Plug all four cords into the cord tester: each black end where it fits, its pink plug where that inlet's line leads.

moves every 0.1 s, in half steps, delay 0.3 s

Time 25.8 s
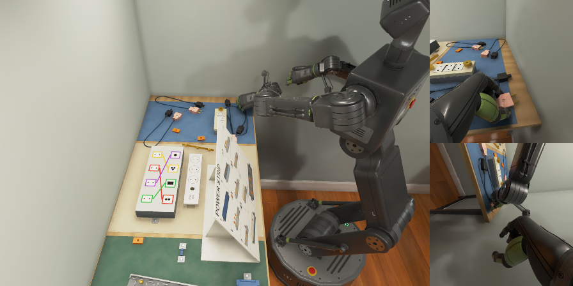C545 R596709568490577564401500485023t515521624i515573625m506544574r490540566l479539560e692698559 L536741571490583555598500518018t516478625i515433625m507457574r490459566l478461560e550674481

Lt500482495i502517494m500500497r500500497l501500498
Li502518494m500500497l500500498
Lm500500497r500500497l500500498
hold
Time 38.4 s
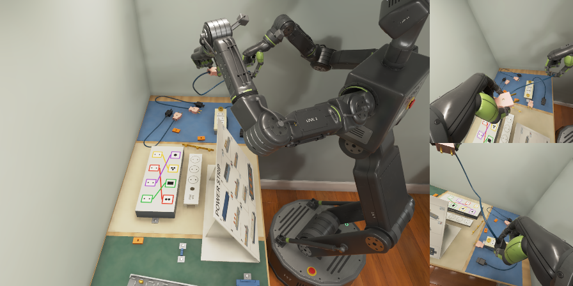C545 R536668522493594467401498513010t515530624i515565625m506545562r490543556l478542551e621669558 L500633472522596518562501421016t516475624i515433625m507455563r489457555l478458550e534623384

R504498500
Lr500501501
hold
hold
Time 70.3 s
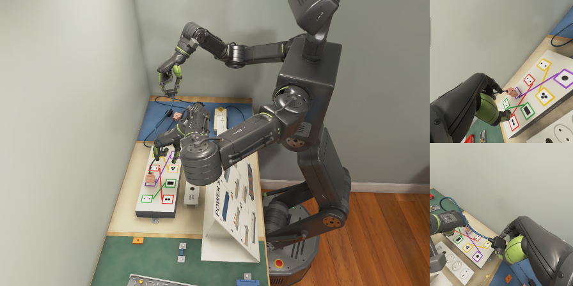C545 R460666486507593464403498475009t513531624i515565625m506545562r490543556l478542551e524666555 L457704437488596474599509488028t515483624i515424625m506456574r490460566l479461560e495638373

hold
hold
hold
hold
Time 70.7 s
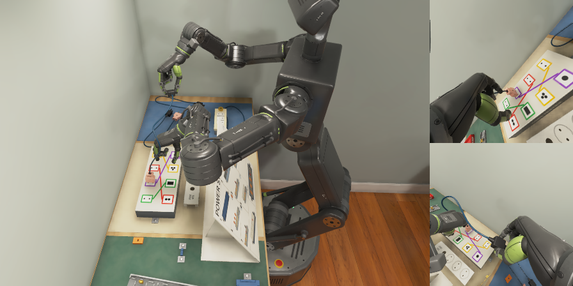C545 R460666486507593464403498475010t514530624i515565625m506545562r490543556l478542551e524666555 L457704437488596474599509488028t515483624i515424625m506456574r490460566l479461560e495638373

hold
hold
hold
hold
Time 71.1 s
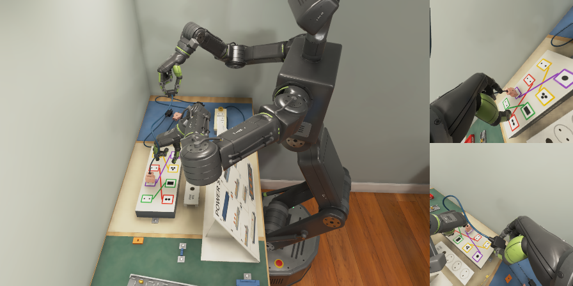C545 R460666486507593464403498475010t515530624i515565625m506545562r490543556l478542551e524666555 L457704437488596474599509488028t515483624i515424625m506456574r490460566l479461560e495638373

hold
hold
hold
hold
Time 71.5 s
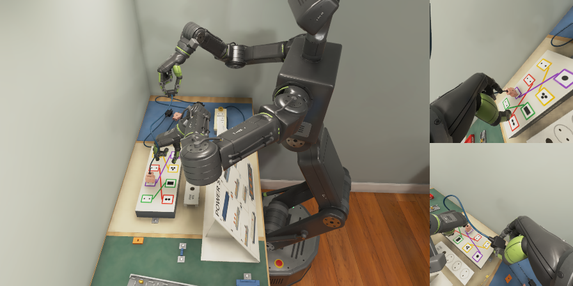C545 R460666486507593464403498475010t515530624i515565625m506545562r490543556l478542551e524666555 L457704437488596474599509488028t515483624i515424625m506456574r490460566l479461560e495638373

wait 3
R494498502500502500500 Lt500503500i500497500
R482498501500504500500
R472496502500506500500 L494502502498498500500
R466496502500508500500 L484506507496494496500
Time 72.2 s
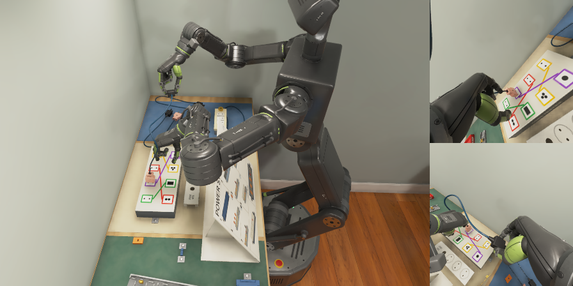C545 R460666486507593464403498475010t516530624i515565625m506545562r490543556l478542551e524666555 L457704437488596474599509488028t515483624i515424625m506456574r490460566l479461560e495638373

R458498503500510500500 L477512509494490494500
R454498503498510500500 L471516512492490493500
R458498503498510502500 L466520508492490493500
R466496500500508502500e491476489 L464524504494492492500e478500533
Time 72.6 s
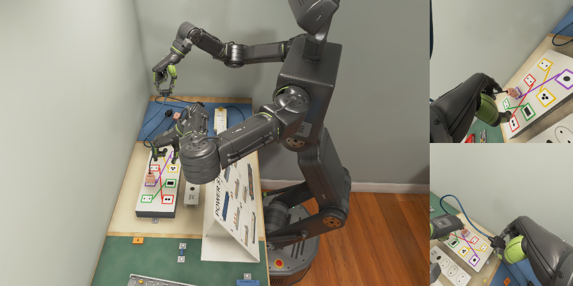C545 R454666486506593464402498479010t516530624i515565625m506545562r490543556l478542551e522664553 L455705437490596472599508490032t515485624i515421625m506456574r490460566l479461560e494638375

R474496502500508502500e492472496 L466526498496494496500
R482494503500506500500e496476500 L467524492
R492498502 L473522492500500500500
L477518491
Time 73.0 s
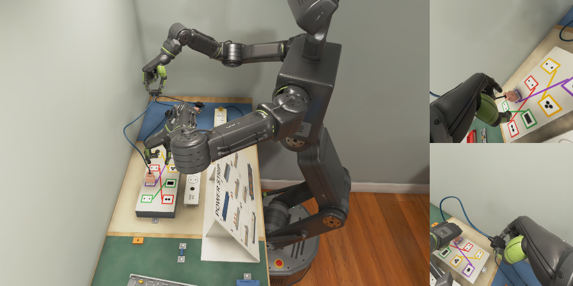C545 R445666486503593464401498486010t516530624i515565625m506545562r490543556l478542551e520660549 L448710438498594467600501497032t515485624i515421625m506456574r490460566l479461560e488638383

R504498500500500502500 L484514493
L490508497
L496504498
Rt503537482
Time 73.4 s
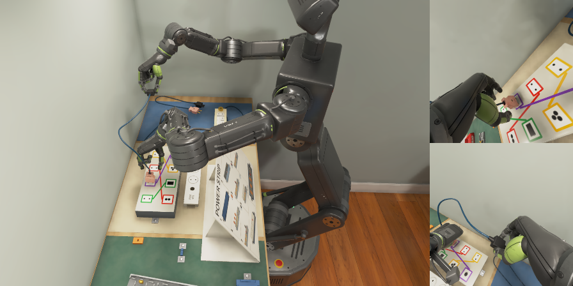C545 R442666486503593464401498489010t516530624i515565625m506545562r490543556l478542551e519657549 L441715436499594466600500498032t515485624i515421625m506456574r490460566l479461560e487639384

hold
hold
hold
hold
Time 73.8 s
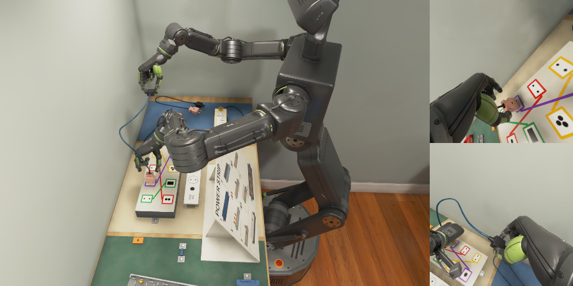C545 R442666486502593464401498489010t516530624i515565625m506545562r490543556l478542551e519657549 L440716436499594466600500498032t515485624i515421625m506456574r490460566l479461560e487640384

hold
hold
hold
hold
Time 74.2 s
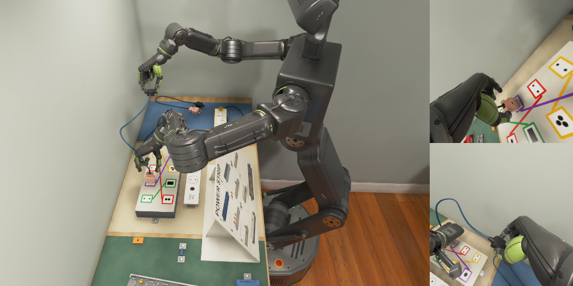C545 R442666486502593464401498489010t515530624i515565625m506545562r490543556l478542551e519657549 L440716436499594466600500498032t515485624i515421625m506456574r490460566l479461560e487640384

hold
hold
hold
hold
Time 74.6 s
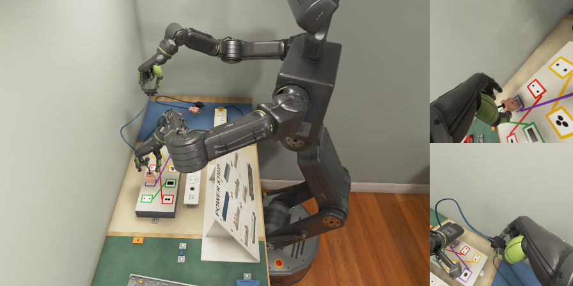C545 R442666486502593464401498489010t514530624i515565625m506545562r490543556l478542551e519657549 L440716436499594466600500498032t515485624i515421625m506456574r490460566l479461560e487640384

hold
hold
hold
hold
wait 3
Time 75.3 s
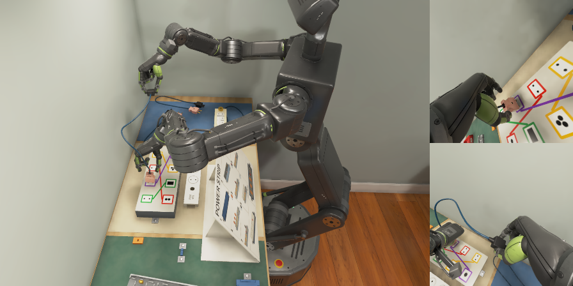C545 R442666486502593464401498489010t514530624i515565625m506545562r490543556l478542551e519657549 L440716436499594466600500498032t515485624i515421625m506456574r490460566l479461560e487640384

hold
hold
hold
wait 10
Rt507537482
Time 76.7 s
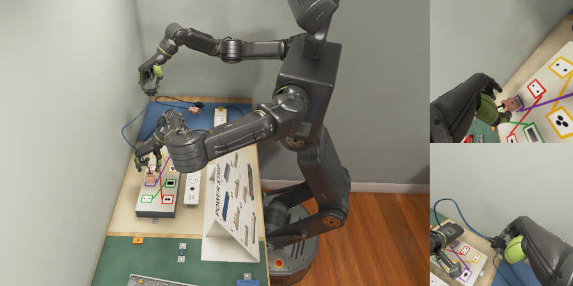C545 R442666486502593464401498489010t513530624i515565625m506545562r490543556l478542551e519657549 L440716436499594466600500498032t515485624i515421625m506456574r490460566l479461560e487640384

hold
hold
hold
hold
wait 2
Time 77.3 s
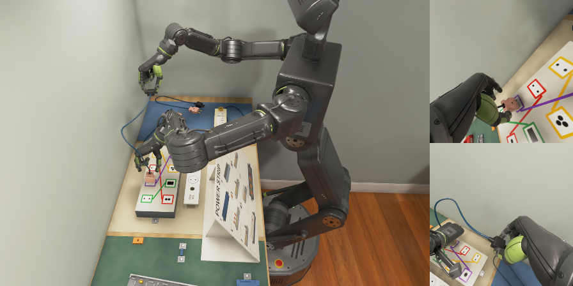C545 R442666486502593464401498489010t515530624i515565625m506545562r490543556l478542551e519657549 L440716436499594466600500498032t515485624i515421625m506456574r490460566l479461560e487640384

hold
hold
hold
hold
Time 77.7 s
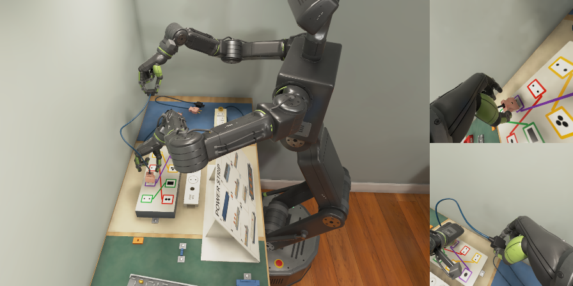C545 R442666486502593464401498489010t515530624i515565625m506545562r490543556l478542551e519657549 L440716436499594466600500498032t515485624i515421625m506456574r490460566l479461560e487640384

hold
hold
hold
hold
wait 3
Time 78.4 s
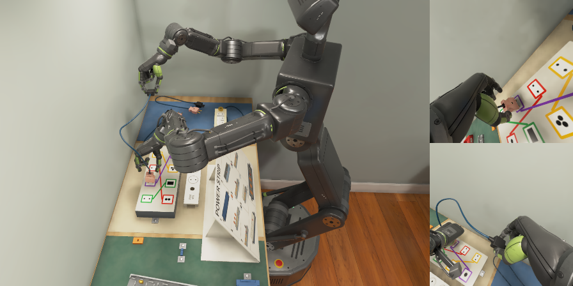C545 R442666486502593464401498489010t516530624i515565625m506545562r490543556l478542551e519657549 L440716436499594466600500498032t515485624i515421625m506456574r490460566l479461560e487640384

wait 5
Rt503537482
hold
hold
hold
hold
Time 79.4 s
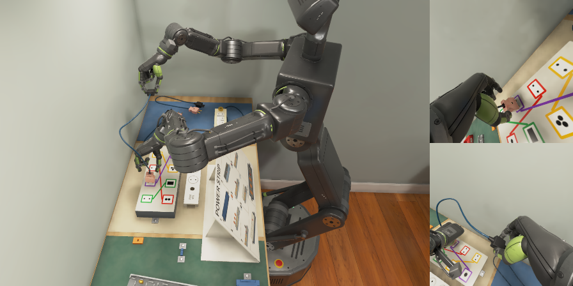C545 R442666486502593464401498489010t515530624i515565625m506545562r490543556l478542551e519657549 L440716436499594466600500498032t515485624i515421625m506456574r490460566l479461560e487640384

hold
hold
hold
hold
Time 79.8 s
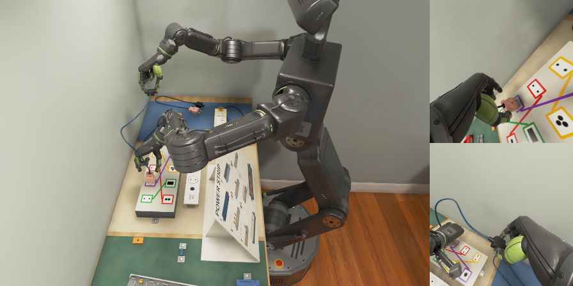C545 R442666486502593464401498489010t514530624i515565625m506545562r490543556l478542551e519657549 L440716436499594466600500498032t515485624i515421625m506456574r490460566l479461560e487640384

hold
hold
hold
L504500500
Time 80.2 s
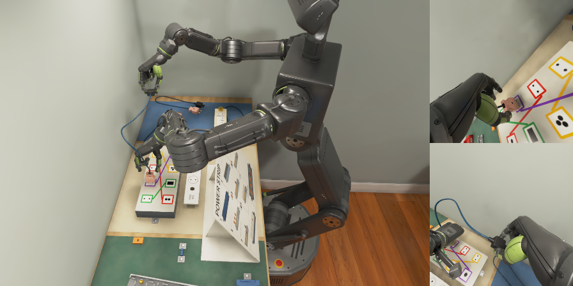C545 R442666486502593464401498489010t514530624i515565625m506545562r490543556l478542551e519657549 L440716436499594466600500498032t515485624i515421625m506456574r490460566l479461560e487640384

L504506498
L504512494
L504516492
L505518490
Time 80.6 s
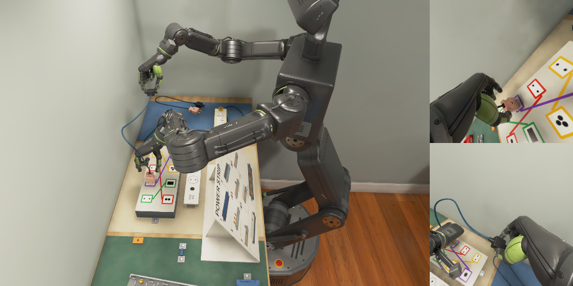C545 R442666486502593464401498489010t514530624i515565625m506545562r490543556l478542551e519657549 L440717436499594466600500498032t515485624i515421625m506456574r490460566l479461560e487640384

L505520490
L506518492
L504514494500500500500
L504512494
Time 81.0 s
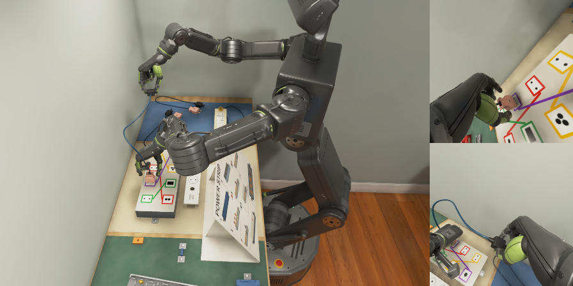C545 R442666486502593464401498489010t514530624i515565625m506545562r490543556l478542551e519657549 L440721434499594466600500498032t515485624i515421625m506456574r490460566l479461560e487642384

L504508496r499500500
L504504498
Rt507537482
Lt500495500i500505500
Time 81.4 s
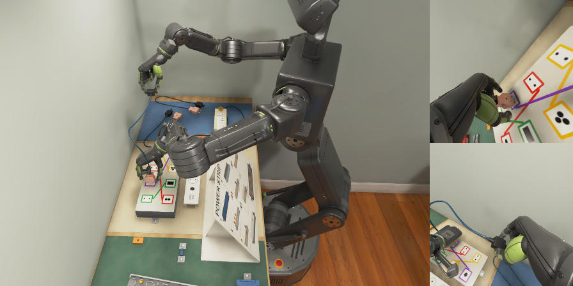C545 R442666486502593464401498489010t513530624i515565625m506545562r490543556l478542551e519657549 L440724432499594466600500498032t515485624i515421625m506456573r490460566l479461560e488644383

hold
Lt500495500i500505500
Lt500496500i500505500
Lt500497500i500505500
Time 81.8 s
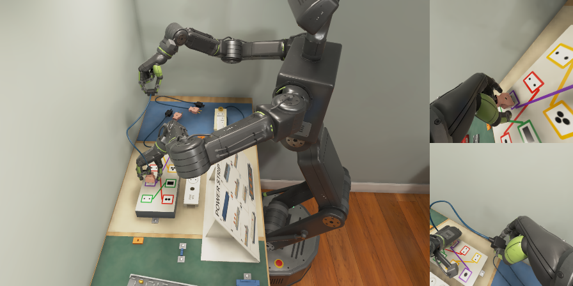C545 R442666486502593464401498489010t514530624i515565625m506545562r490543556l478542551e519657549 L440725432499594466600500498029t515484624i515423625m506456573r490460566l479461560e488644383

Lt500497500i500505500
Lt500496500i500505500
Li500505500
Lt500501500i500505500
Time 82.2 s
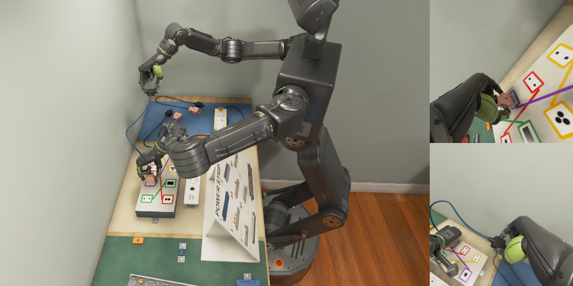C545 R442666486502593464401498489010t515530624i515565625m506545562r490543556l478542551e519657549 L440725432499594466600500498022t515479624i515429625m506456573r490460566l479461560e488644383

Lt501493499i501508499r500500499l500500499
Lt502478494i503522493m500500499r500500497l500500498
Lt504464487i506533485m500500497l501500497
Lt504462485i506536483r500500497
Lm500500497r500500497l501499497
Lm500500497r500500497
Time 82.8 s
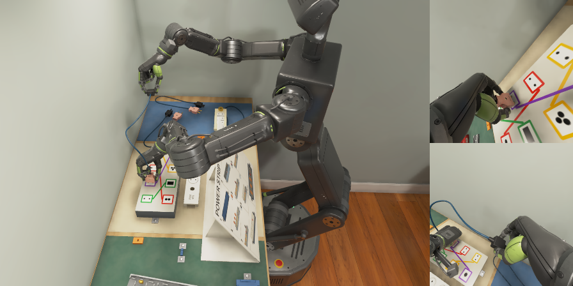C545 R442666486502593464401498489010t515530624i515565625m506545562r490543556l478542551e519657549 L440725432499594466600500498017t515477624i515433625m506456572r490460565l479461558e488644383

Lt504462485r500500497l500500498
Lm500500497r500500497l500500498
hold
Lt504461484i506536483m500500497r500499497l500499498
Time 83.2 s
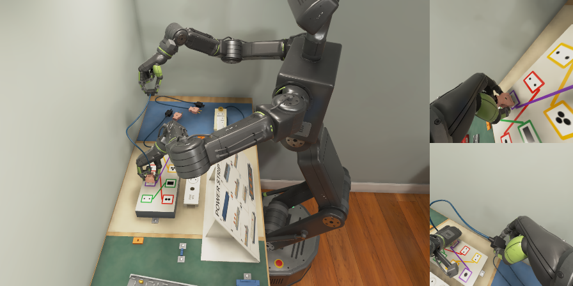C545 R442666486502593464401498489010t515530624i515565625m506545562r490543556l478542551e519657549 L440725432499594466600500498017t516476624i516434625m506455570r490460561l479460555e488644383

hold
hold
Lm500500497r500499498l500499498
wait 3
Lm500500497r500499499
hold
